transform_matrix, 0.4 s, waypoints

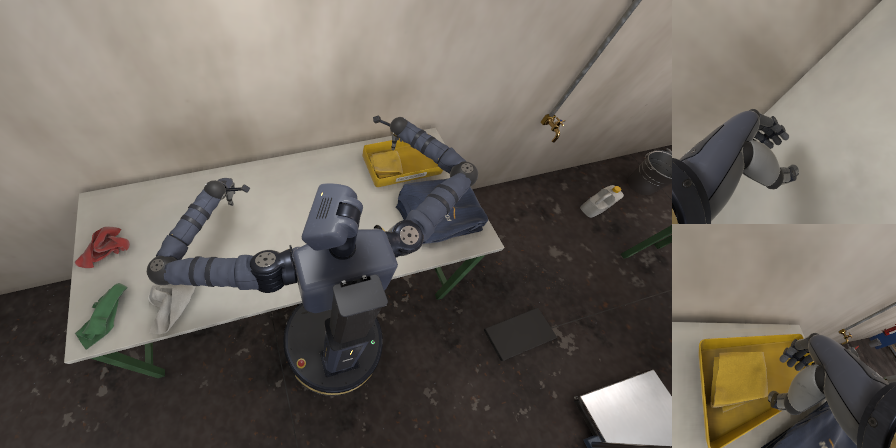R 598 -432 1006, 0 0 -100, 72 -69 0, 49, tips 15 15 124, 21 79 125, 4 79 125, -13 79 121, -28 82 109. L 516 319 961, 0 0 -100, -99 15 0, 42, tips 15 -18 124, 21 -75 125, 4 -75 125, -13 -76 122, -27 -78 110. Base. Camera -368 184 2170, 47 -18 -87, -28 -96 5
right matrix: 0.690 0.723 0.000 0.598 0.723 -0.690 0.001 -0.432 0.000 -0.001 -1.000 1.006; gripper: 0.049; thumb: 0.015 0.015 0.124; index: 0.021 0.079 0.125; middle: 0.004 0.079 0.125; ring: -0.013 0.079 0.121; little: -0.028 0.082 0.109
left matrix: -0.151 -0.989 -0.001 0.516 -0.989 0.151 0.000 0.319 0.000 0.001 -1.000 0.961; gripper: 0.042; thumb: 0.015 -0.018 0.124; index: 0.021 -0.075 0.125; middle: 0.004 -0.075 0.125; ring: -0.013 -0.076 0.122; little: -0.027 -0.078 0.110
base: 0.000 0.000 0.000

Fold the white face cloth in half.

right matrix: 0.388 0.922 0.002 0.564 0.922 -0.388 0.001 -0.374 0.002 0.001 -1.000 1.014; ring: -0.013 0.080 0.121; little: -0.027 0.081 0.109
left matrix: -0.345 -0.939 -0.004 0.435 -0.939 0.345 0.000 0.461 0.002 0.004 -1.000 0.972; gripper: 0.041; thumb: 0.015 -0.019 0.124; ring: -0.013 -0.075 0.122; little: -0.027 -0.077 0.110
